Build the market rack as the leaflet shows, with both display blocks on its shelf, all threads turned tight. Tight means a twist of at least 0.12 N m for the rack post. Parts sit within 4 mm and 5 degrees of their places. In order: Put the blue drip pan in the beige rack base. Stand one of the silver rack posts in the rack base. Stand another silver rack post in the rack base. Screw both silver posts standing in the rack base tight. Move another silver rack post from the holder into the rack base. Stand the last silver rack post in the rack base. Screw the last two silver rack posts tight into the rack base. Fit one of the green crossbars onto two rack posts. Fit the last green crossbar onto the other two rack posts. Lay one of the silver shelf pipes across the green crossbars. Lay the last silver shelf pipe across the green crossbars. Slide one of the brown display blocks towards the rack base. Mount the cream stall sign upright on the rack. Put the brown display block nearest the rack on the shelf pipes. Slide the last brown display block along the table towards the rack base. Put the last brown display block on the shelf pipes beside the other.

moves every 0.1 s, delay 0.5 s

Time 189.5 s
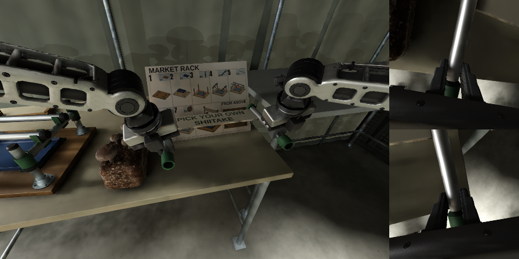C537 R565585349518592534595474520021e614528288 L482585331517593534595475521021e416505280

hold
hold
hold
R499505500 L500505500
R499511500 L500511500
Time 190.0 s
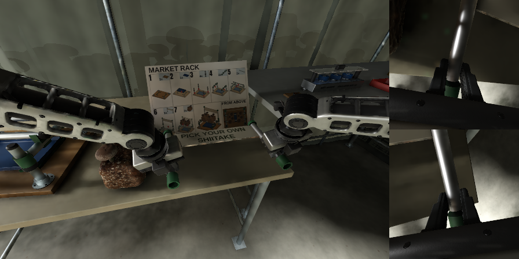C537 R567597346518592534595474519021e615531287 L483597329518592534595475520021e418510283

R499517500499499501500 L500516500
R499519500 L500518499e506507505
R499518500 L500518499501501500500
R500515500 L500515500
R499511500 L500511500
R500507500 L500507500
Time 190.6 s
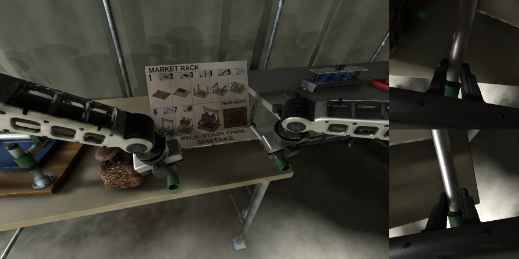C537 R567601346518592534595474519021e615532288 L483601329518593534595475520021e418512284

R500503500 L500503500
R500501499
hold
R500501499499500500512 L500500500499500500512
hold
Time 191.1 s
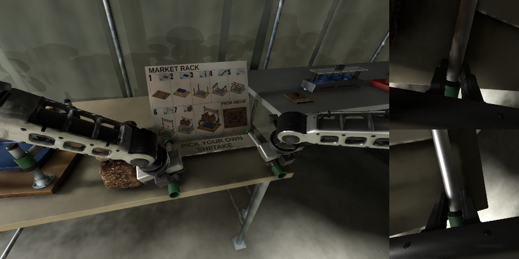C537 R567608346518592534595474520021e614534289 L483609329517593534595475520021e420516286

hold
hold
hold
hold
hold
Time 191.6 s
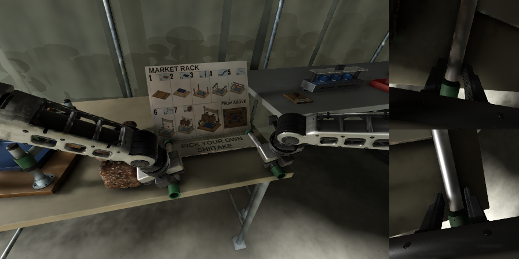C537 R567609346518592534595474520033e613534289 L483609329517593533595475521033e420516286

R500493500 L500492500500500501500
R500485500498501501511e500492498 L499483500499500502511
R499478502493501503500 L498473502494501505500
R498475505487502504500 L497470504488502508500
R498476508481502507500 L498472509482503509500
R497479511477503509500 L497480512478503509500
R496484513478503509500 L499489512477502506500
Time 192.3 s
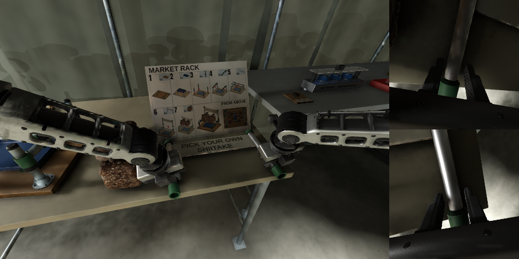C537 R567606346517593533595476520043e614532289 L483605329516593533595476520044e420514285

R496490512482502507500 L500496510480501504500
R498495507490501504500 L500500506489501502500
hold
L499500501500500500500
hold
